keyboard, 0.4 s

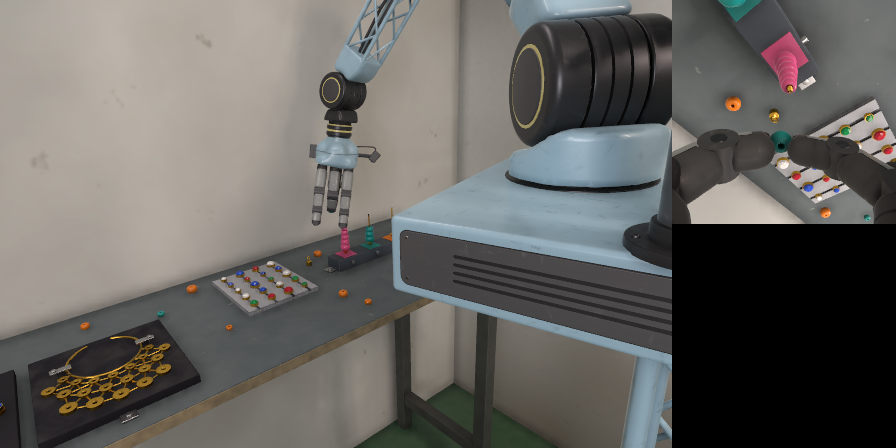R -31 308 1056, -16 99 -5, -3 -6 -100, 8, tips 0 -19 158, 30 96 176, 0 13 161, -30 94 176. Base. Camera 457, -2 31 95, 100 7 0

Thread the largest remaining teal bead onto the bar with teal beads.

> d70 r7 w28 q4 x8
